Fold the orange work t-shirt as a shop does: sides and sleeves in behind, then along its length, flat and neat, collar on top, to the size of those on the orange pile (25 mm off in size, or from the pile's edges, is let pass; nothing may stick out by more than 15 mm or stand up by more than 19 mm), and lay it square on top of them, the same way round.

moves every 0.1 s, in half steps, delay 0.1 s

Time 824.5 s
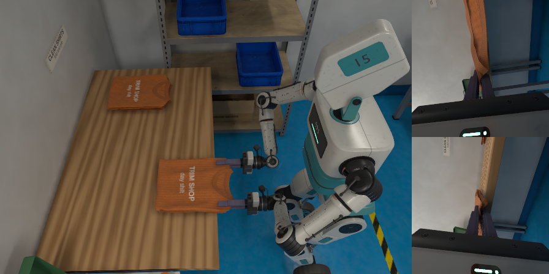C550 R505826482400503499503600500008e569780542 L505826426400503499503600500007e568780366

R496484500500498491500 L496484500498500492500
R494478501499498489500 L494478501498500492500
R494476501500500491500 L493476499500500491500
R493472499500500491500 L491472500500500491500
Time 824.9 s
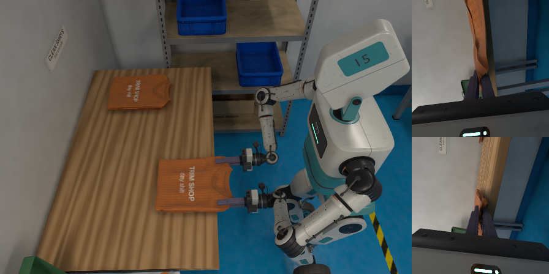C550 R504822482401510499510599500008e567775546 L504822426400510499510600500007e566776362

R491468500500500491500 L491470500500498491500
R489466501501500488500 L488466499499498489500e485470487
R487466500500500487500 L487464500500500487500e483464483
R485460500500500487500 L484462499500500487500e487466482
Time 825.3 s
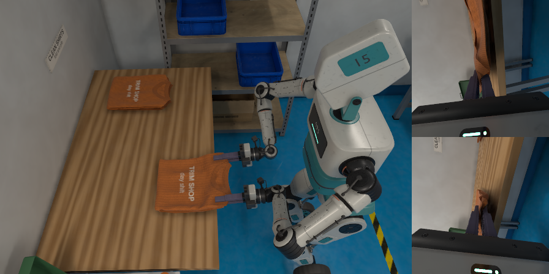C550 R502815482402518498518598500008e566771549 L502815426401517498517599500007e564772360

R482456499500500487500 L482458499500500487500e488466484
R482454499500500487500 L482454499500500487500e488462484
R482452499499500487500 L482452499500500487500e489462485
R482450499499500487500 L480450500501500488500e488460488
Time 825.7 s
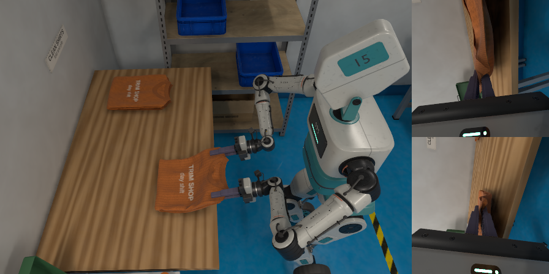C550 R498806482404528498528596501008e564763553 L498806426404528499528596500007e561764356

R480450500500500487500 L479450499501500488500
R479450499500500487500e485454507 L479448499500500487500
R481448498501500488500 L480448500500500487500
R480446500501500488500 L479446499499500489500
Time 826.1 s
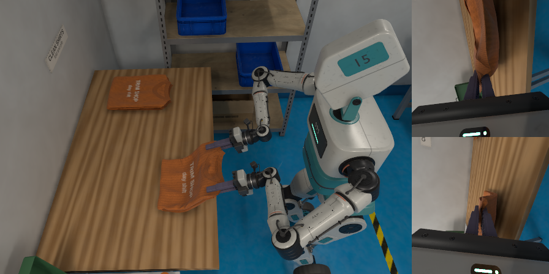C550 R493793481407538498538593501008e560751556 L493793426408538499538592500007e558753353

R478444501499500489500 L479444499500500491500
R479442499499500489500 L480442500501500488500
R484444499501500488500 L482442499501500488500
R487444500501500488500 L486442498499498489500e491456500
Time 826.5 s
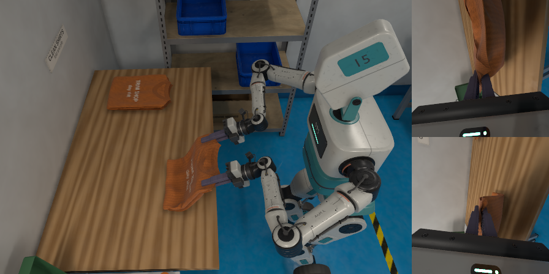C550 R489782481411545498545589501008e559745557 L489782426411545499545589500007e557747352

R491442500499502489500 L491444500499498489500e491454500
R496442500500502491500 L496444500500500491500
R498442501501500493500e496456500 L498442501499500494500
R500442500499500494500 L500440500500500496500
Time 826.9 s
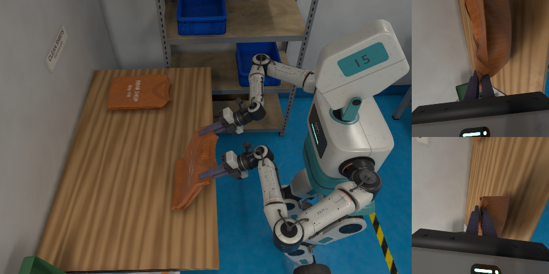C550 R487769481414552499552586501008e558736556 L488769426414551499551586500007e555737352

R500442500499500494500 L500440500500500496500
R500442500500500496500 L499442498499500494500
R500444500500500496500 L500444500501500493500
R500446500499500494500 L500446500502500495500
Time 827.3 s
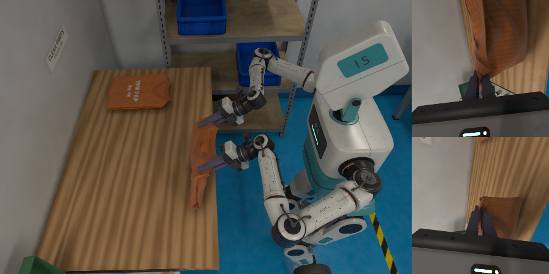C550 R487756482416555499555584501008e558728556 L488756426417555499555583500007e555731353

R502448499499500494500 L502450499500500496500e499464507
R504452500 L504452500
R510454502 L509452500499500498500
R516454501 L518454501
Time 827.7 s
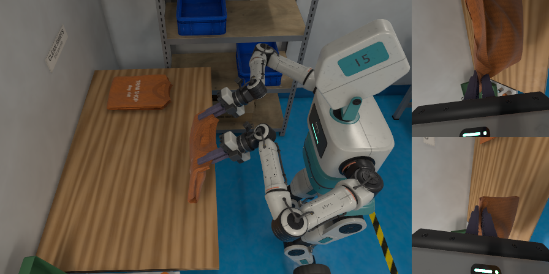C550 R488745481418558498558582501008e557721555 L488745426418557499557582500007e554723354

R522454501501500497500 L522454501
R527456501 L525458502501498497500
R525462502 L525462502
R521470501 L522468501499500498500
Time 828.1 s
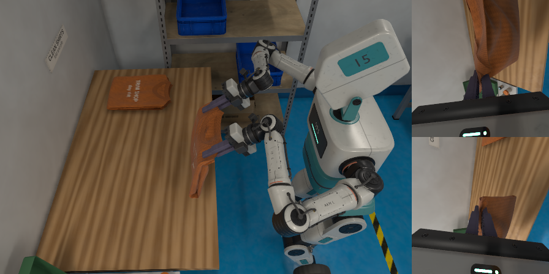C550 R493735482419558498558581501008e558716554 L493735426419559499559581501007e555718355

R517476499499500498500 L517474499
R511486499 L508486498
L503496501
hold
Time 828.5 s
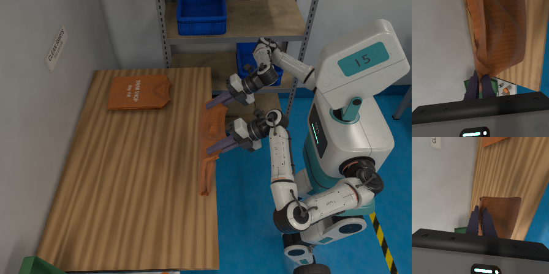C550 R496730482419559498559581501008e559713554 L497730426419559499559581500007e555715356

hold
hold
hold
hold
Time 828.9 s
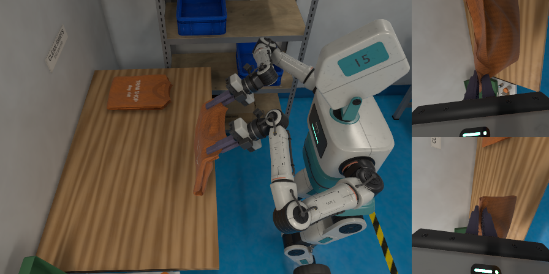C550 R496730482419559498559581501008e559713554 L497730426419559499559581500007e555715356

hold
hold
hold
hold
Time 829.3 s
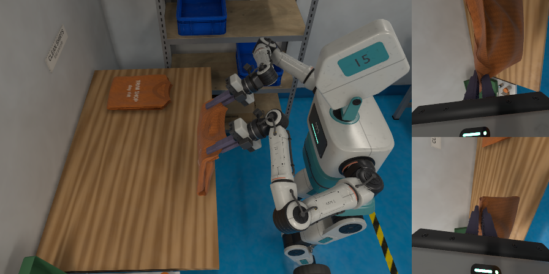C550 R496730482419559498559581501008e559713554 L497730426419559499559581500007e555715356

hold
hold
hold
hold
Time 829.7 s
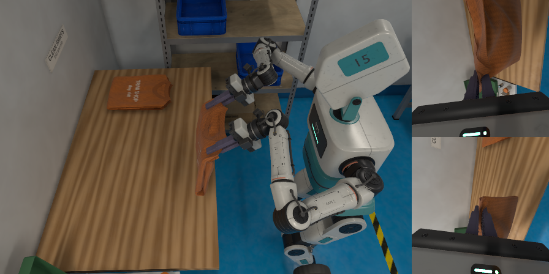C550 R496731482419559498559581501008e559713554 L496730426419559499559581500007e555715356

hold
hold
hold
hold
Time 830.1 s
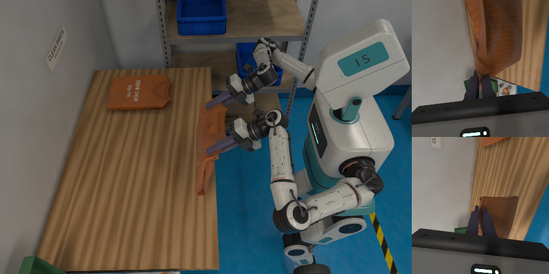C550 R496730482419559498559581501008e559713554 L496730426419559499559581500007e555715356

hold
hold
R491504500500502509500 L491504500502500508500
R480508500499502518500 L482508499501500517500
R475512498500500520500 L475512498500500520500
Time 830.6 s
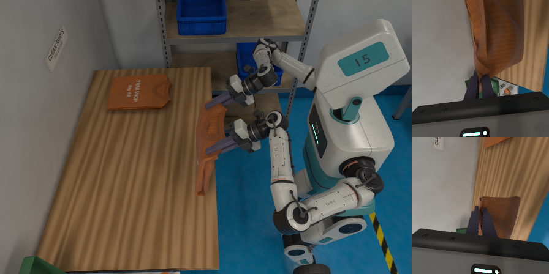C550 R495731482416555499555584500008e559714554 L495731426417555499555583501007e555715355

R473512499500500520500 L475514498499500521500
R476512500499500522500 L478512499499500522500
R482508499499500521500 L482510499501500522500
R491504500499500512500 L490504498
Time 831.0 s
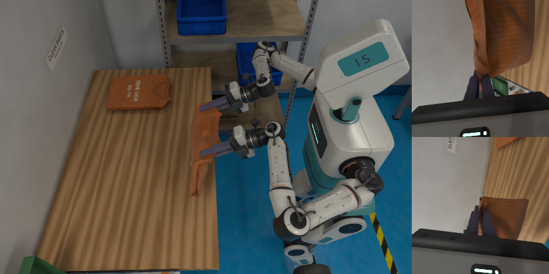C550 R489734482409541499541591500008e558719556 L490734426409541499541591501007e555720353

hold
R500500500 L500498500
hold
L500500500499500503500
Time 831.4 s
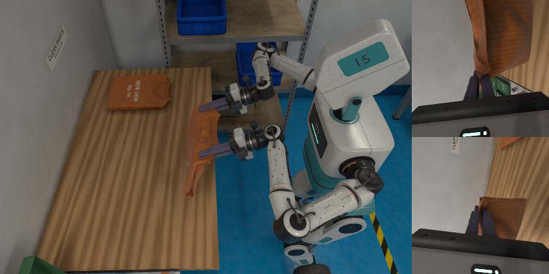C550 R488734482408538499538592500008e559720556 L489734426408538499538592501007e556722352

R500500500501500502500
L500500500500500500500
hold
Re494522496
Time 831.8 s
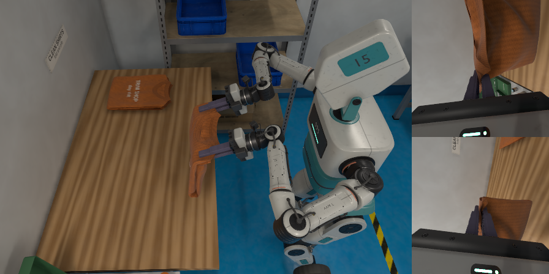C550 R488734482407537499537593501008e558721556 L489734426407538499538593501007e555722352

R499498498e486552489
Re482570480
Re485580476
Re487582471
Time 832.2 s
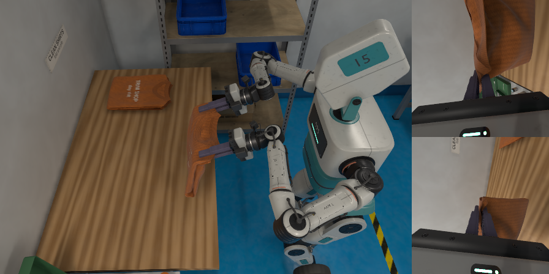C550 R488734481407538499538593501008e556730554 L489734426407538499538593501007e555722352

Re489578463 Le502494499
Re492576455
Re496574453
Re499572445
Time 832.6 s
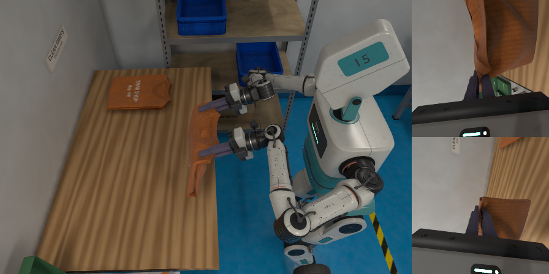C550 R488734481408538499538592501008e554748546 L489734426407538499538593501007e556721352

Re502568442
Re505566436
Re509562430
R500498500e513558423
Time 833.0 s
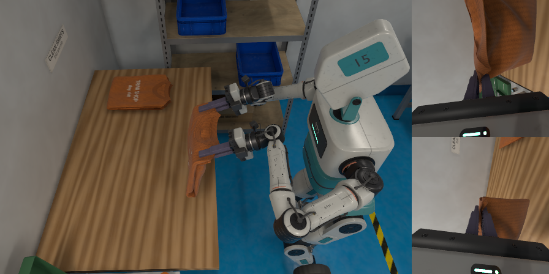C550 R488734481408538499538592501008e554763533 L489734426407538499538593501007e556721352

Re515548427
hold
hold
R501500502
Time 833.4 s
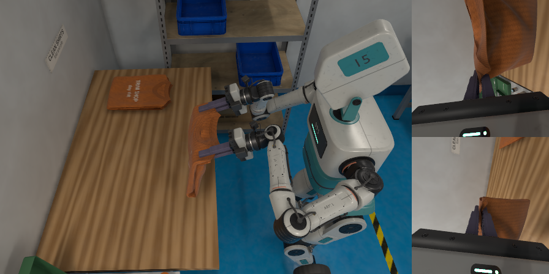C550 R488734481407538499538593501008e556773520 L489734426407538499538593501007e556721352

hold
hold
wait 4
B500500498
B499500492
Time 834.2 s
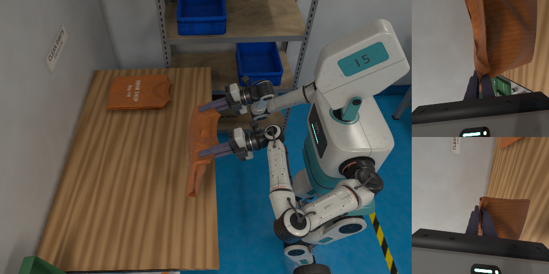C550 R488734482407538499538593501008e556773520 L489734426407538499538593501007e556721352

B498500484
B496500476
L501498502 B494500467
R501498502 L502498504 B493500459
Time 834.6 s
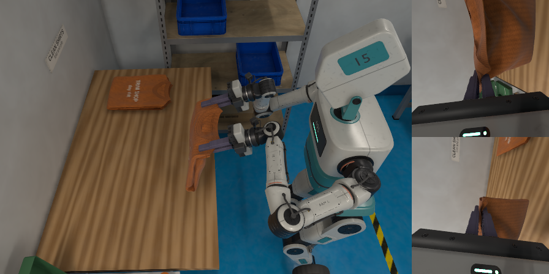C550 R491734490407538504538593498008e560773524 L489734434408538504538593499007e552721356

Re501502493 B492500452
R501500502 B491501446
R503500501500502500500 L500500500 B490501440
B489501435
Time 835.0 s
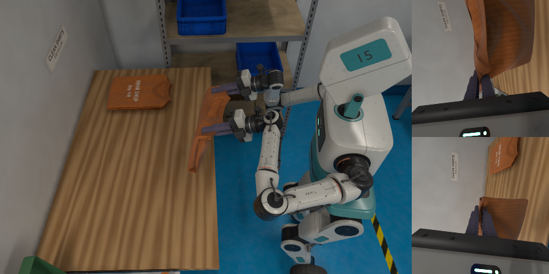C550 R503734512409538519537593492008e575774533 L492734457409538519537593493007e543721369

L501500502 B488501431
L501500502500502500500 B487501427
B487500423
B487501421
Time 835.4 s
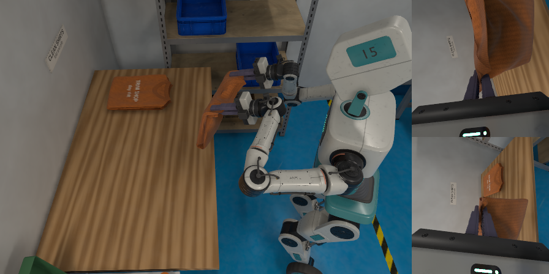C550 R525734538416538539534593485008e599773543 L502734488416538539535592485007e532721390

R501500502 B486501421
B486501421
B487501421
B487501422
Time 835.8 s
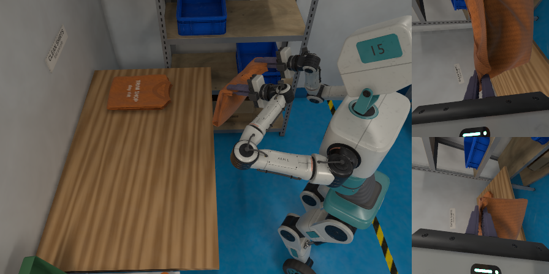C550 R557734562428538558529593477008e629773548 L522734519428538558530593476007e527721416

B487501425
B488501429
B489501433
B490500438
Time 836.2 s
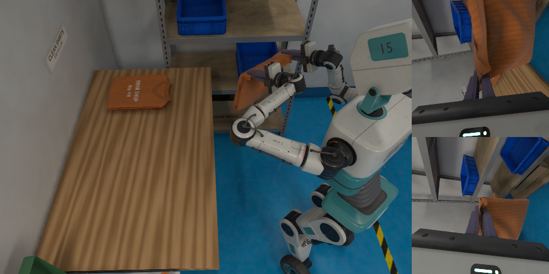C550 R590734576443538573523593470008e658774546 L546734542443538573524593470007e527721442

B490500444
R500500500 B491500450
R497500499 L498498496 B493501456
B494501464
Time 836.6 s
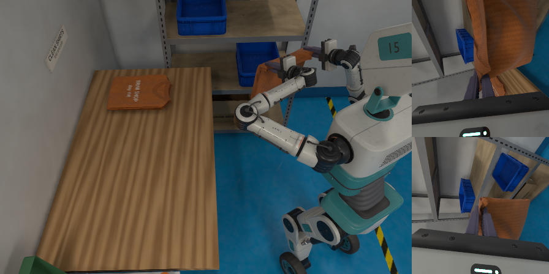C550 R618734582458538583517593467008e682774538 L568734556458538582518593467007e532721464

B495500472
R499498498 B496500480
L500500500 B498500488
R497500499 L497502499 B501500496
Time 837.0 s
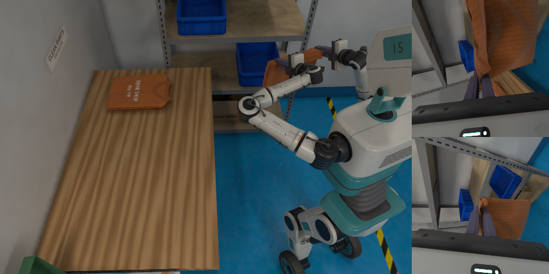C550 R628734583463538585515593466008e689773535 L577734560463538585515593465007e535721469

B509500500
L498500501 B520500501
B532500500
B543500500
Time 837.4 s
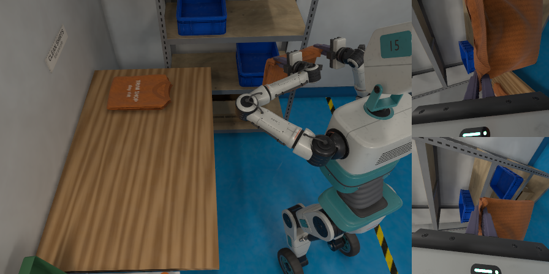C550 R626734588464537585515593466008e688773539 L574734565464538585515593466007e533721474

B551500500
B557500500
B561500500
B563500500
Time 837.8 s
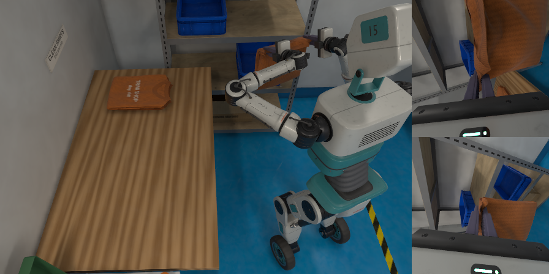C550 R616734609464538585515593466008e679773559 L565734587464538585515593465007e524721494

B561500500
B556500500
B550500500
B542500500
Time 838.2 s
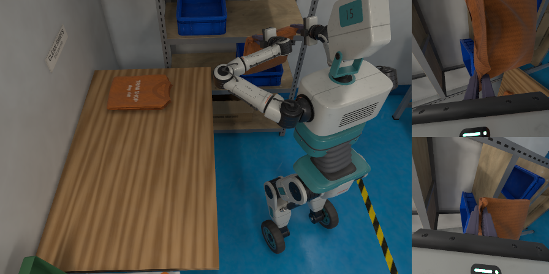C550 R605734634464538585515593465008e668773584 L554734612464538585515592465007e513721519

B532500500
B520500500
B508500500
hold
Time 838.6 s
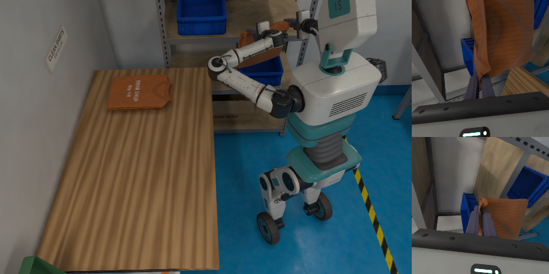C550 R600734646464538585515593465008e662773597 L549734624464538585516592465007e507721532

hold
hold
hold
hold
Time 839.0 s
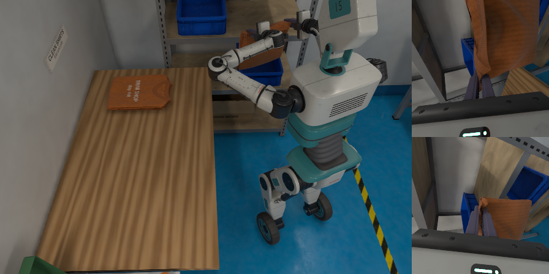C550 R600734645464538585515593466008e662773597 L549734623464538585515593465007e507721532

hold
hold
hold
hold
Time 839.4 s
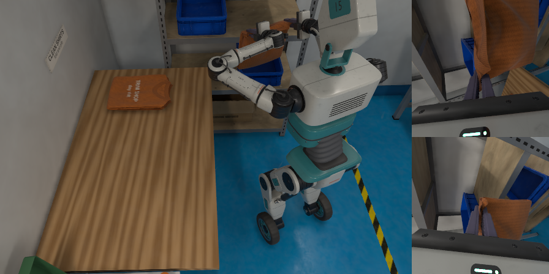C550 R600734645464538585515593466008e662773598 L549734623464538585515593465007e507721533

hold
hold
hold
hold
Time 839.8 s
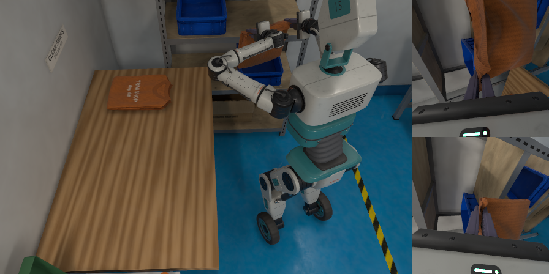C550 R600734645464538585515593466008e662773598 L549734623464538585515593465007e507721533

hold
hold
hold
hold
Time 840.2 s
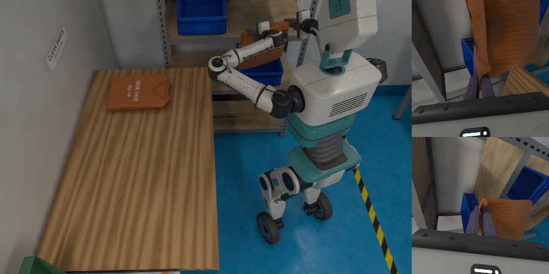C550 R600734645464538585515593466008e662773598 L549734623464538585515593465007e507721533

hold
hold
hold
B500500501
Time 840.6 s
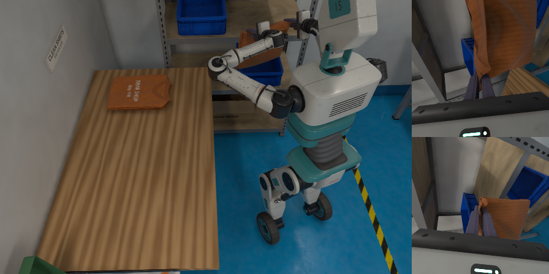C550 R600734645464538585515593466008e662773598 L549734623464538585515593465007e507721533

B505500507
B512500517
B520500527
R496502502 L496502502 B527501537
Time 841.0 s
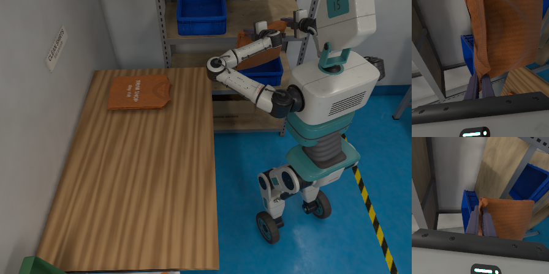C550 R594734647461537584516593466008e658773601 L544734623461538584517593466007e506721532

B533502545
R496500500 B538502553
L497500499 B543502560
B547503565
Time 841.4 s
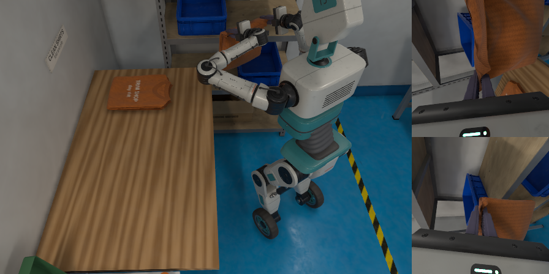C550 R565734654449538577521593469008e638773616 L519734623449538577521593469007e496721527

B551503570
B553504574
B555504577
R499500498 L499500498 B556504578
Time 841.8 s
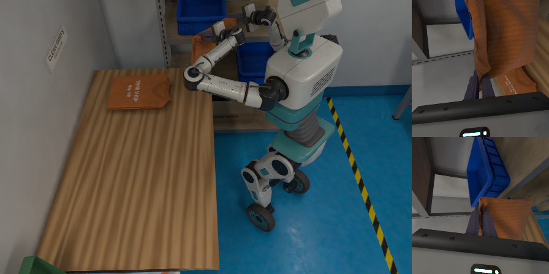C550 R520734656433538564528593474008e601773635 L482734615433538564528593474007e482721517

R499500498 B556504578
B554504576
B552504573
B550503569
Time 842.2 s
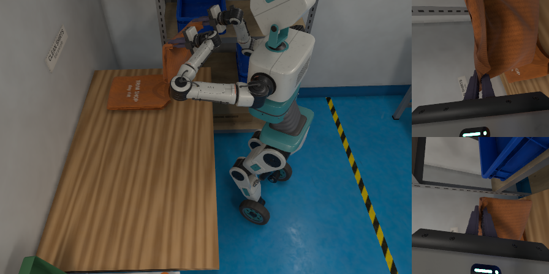C550 R473734647420538546533593481008e556773645 L446734598420538546533593481007e469721502

L502500499500498500500 B547503565
R502498499500498500500 B542503559
R502498499 B537502551
B531501543
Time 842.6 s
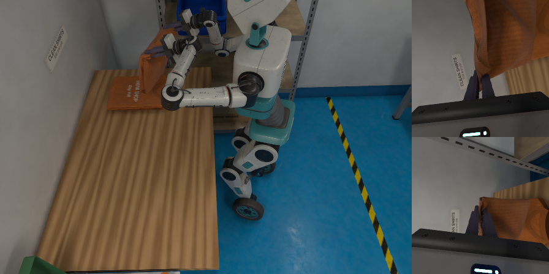C550 R437734631412538529536593488008e518773646 L420734578412538529536592488007e461721488

L501498502 B524500534
R503498501 B518500525
L503498501 B511500516
R503498503 L502498504
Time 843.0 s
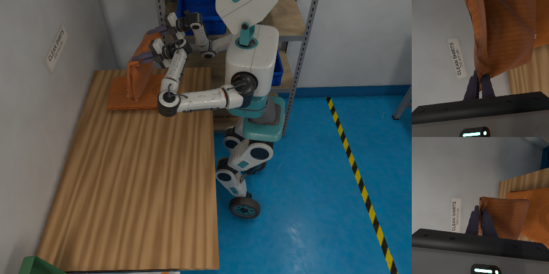C550 R421734621410538520537593492008e497773643 L409734566410538520537592492007e458721480

hold
L503498501
hold
hold
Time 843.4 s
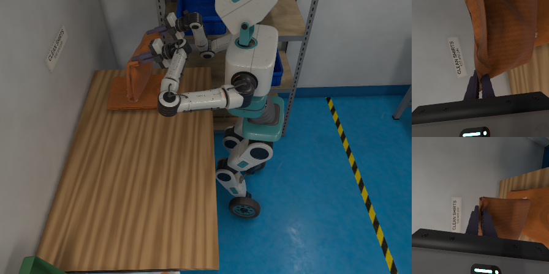C550 R421734621409538520537593492008e495773643 L409734566410538519537593492007e458721480

hold
hold
hold
hold
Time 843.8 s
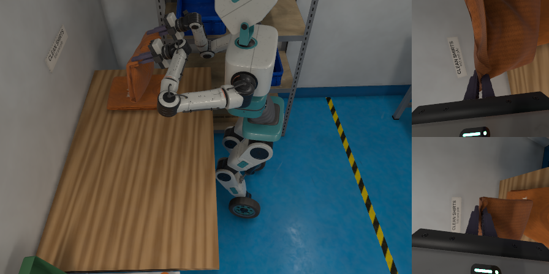C550 R421734621410538520537593492008e495773643 L409734566410538519537592492007e458721480

hold
hold
hold
hold
